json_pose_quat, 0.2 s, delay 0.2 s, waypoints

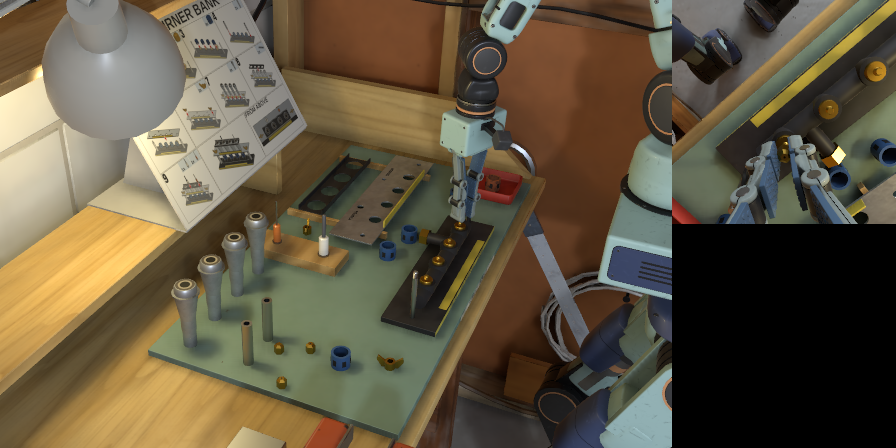R 351 -33 96, 1 0 -100, 43 90 0, 12. Base. Camera 55 1199 835, 34 -78 -53, -91 -41 2
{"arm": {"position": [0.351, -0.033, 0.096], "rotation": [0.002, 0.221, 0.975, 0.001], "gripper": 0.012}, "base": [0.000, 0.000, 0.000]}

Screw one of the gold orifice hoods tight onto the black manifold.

{"arm": {"position": [0.351, -0.033, 0.092], "rotation": [0.003, 0.217, 0.976, 0.001], "gripper": 0.000}}
